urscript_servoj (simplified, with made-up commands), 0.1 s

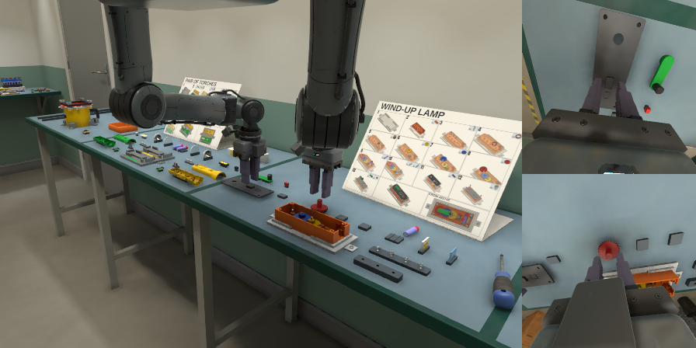R joints 12 -9 -36 70 7 -85 30, 423 32 860, 0 0 -100, 0 -100 0, 28. L joints -5 2 8 91 -34 -85 -64, 388 270 845, 0 0 -100, 100 0 0, 28. Torso joints 608. Base. Camera -362 -514 1245, 67 66 -34, 70 -71 0
right: servoj([0.2035, -0.1611, -0.6226, 1.2265, 0.1235, -1.4854, 0.5200])
right: rq_move(179)
left: servoj([-0.0880, 0.0361, 0.1396, 1.5834, -0.5879, -1.4879, -1.1242])
left: rq_move(179)
set_torso([0.608])
set_base([0.000, 0.000, 0.0000])

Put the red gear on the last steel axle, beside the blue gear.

right: servoj([0.2132, -0.1562, -0.6131, 1.2026, 0.0350, -1.4670, 0.5983])
left: servoj([-0.0881, 0.0344, 0.1405, 1.5858, -0.5886, -1.4904, -1.1244])
set_torso([0.607])
